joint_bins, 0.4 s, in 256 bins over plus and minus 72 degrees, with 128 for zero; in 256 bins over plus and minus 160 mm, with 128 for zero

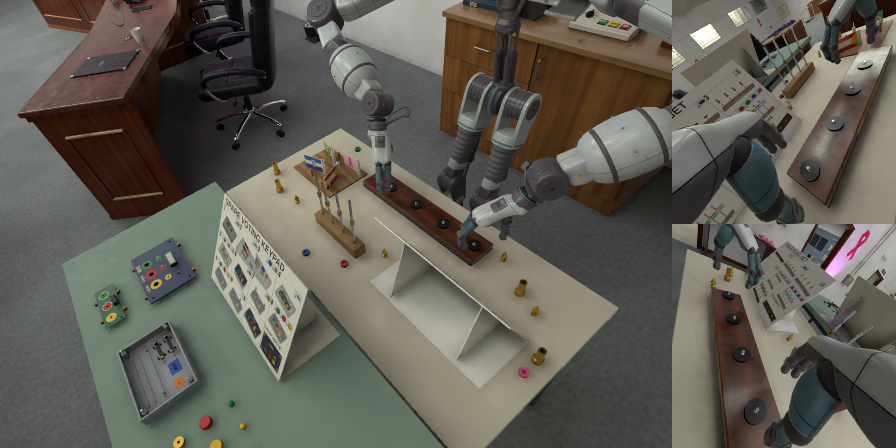R joints 76 43 -106 117 30 -44 51, 513 -11 99, 1 -1 -100, 69 72 0, 90, tips 21 3 153, 34 112 155, 9 116 154. L joints 41 82 -71 115 56 -24 15, 484 397 102, 1 0 -100, -86 51 -1, 93, tips 22 -3 153, 33 -116 155, 9 -118 154. Torso joints 566. Base. Camera 1160 815 1017, -31 -61 -73, -80 58 -14

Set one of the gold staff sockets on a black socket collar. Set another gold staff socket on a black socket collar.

140 136 121 118 148 145 109 124 128 139 128 128 117 128 128 117 128 133 133 127 112 198 127 50 131 128 117 128 128 139 128 128 140 128 128 128 128 128
